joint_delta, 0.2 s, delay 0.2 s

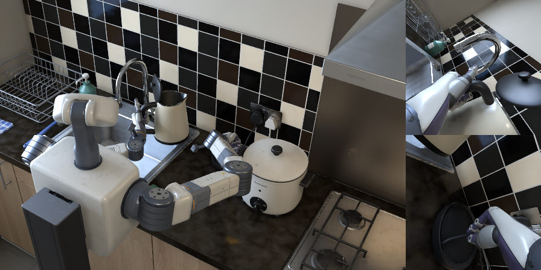R joints 76 19 -97 64 -148 44 -141, 762 -99 58, 33 -30 -89, 86 48 15, 0, tips 14 36 126, 22 50 125, 3 48 125, -13 47 122, -28 49 109. L joints 31 31 -48 89 120 64 12, 698 256 188, 95 -22 22, -22 -98 -4, 0, tips 65 -96 79, 21 -34 66, 5 -35 56, -11 -34 54, -29 -43 66. Torso joints 804. Base. Camera -747 -861 1479, 67 40 -62, 53 -85 2

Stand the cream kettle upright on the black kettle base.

R502498501496501499498500t502518494i499492497m501496498r500500500l500500500 L499498503504498503509500t499500500i500499496m500496499r500499498l500499498
